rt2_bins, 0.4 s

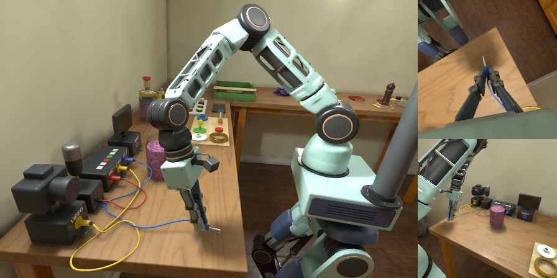R 363 257 54, -29 3 -96, 9 100 0, 12. Base. Camera 278 697 489, 15 -89 -42, -98 -19 6

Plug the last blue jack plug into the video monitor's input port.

0 147 58 145 128 127 37 255 128 128 128
